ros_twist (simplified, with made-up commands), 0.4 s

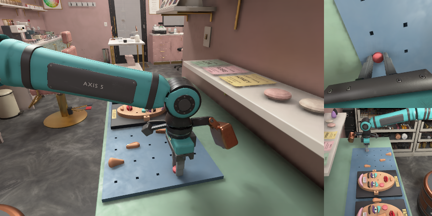R 878 26 26, 0 0 -100, -14 99 0, 27. Camera 802 -376 418, 7 90 -43, 100 -8 -1

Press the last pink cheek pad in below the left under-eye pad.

twist: {linear: {x: 0.000, y: 0.003, z: 0.049}, angular: {x: 0.00, y: 0.00, z: 0.00}}
gripper: {position: 0.000}
